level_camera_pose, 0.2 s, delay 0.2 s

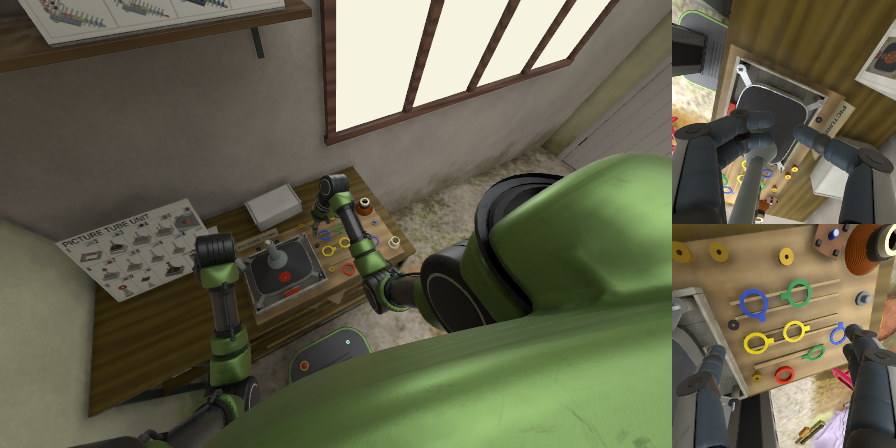R -18 774 467, 22 97 9, 90 -24 36, 126, tips 0 -76 145, 12 73 147, -12 74 147. L -326 695 270, 0 100 0, -71 0 71, 19, tips 0 18 130, 12 -18 131, -12 -17 130. Base. Camera 1716, 0 85 52, 100 0 0
R495694367522597509590476536126t500500500i500500500m500500500 L419674318500600500429500571019t500500500i500500500m500500500 B500500500

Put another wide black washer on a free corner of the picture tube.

R495705367m500499500 L419685318500600500429500571019
